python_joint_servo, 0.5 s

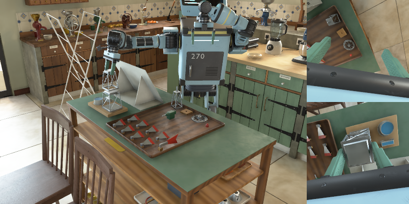R joints 101 74 -70 75 -107 99 -133, 462 -635 1149, 16 -20 -97, -76 -65 0, 55. L joints 124 -2 -69 77 -70 113 -93, 361 -64 1306, 0 0 -100, 0 100 0, 110. Torso joints 502. Base. Camera 2186 -344 1692, -92 -1 -40, -1 100 -1
right.servo_j([1.764, 1.295, -1.226, 1.311, -1.862, 1.726, -2.320])
right.gripper.move(0.055)
left.servo_j([2.172, -0.034, -1.210, 1.343, -1.227, 1.974, -1.618])
left.gripper.move(0.110)
torso.move(0.502)
base.move(0.000, 0.000, 0.000)

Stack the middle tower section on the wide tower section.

right.servo_j([1.726, 1.327, -1.234, 1.365, -1.853, 1.680, -2.296])
right.gripper.move(0.045)
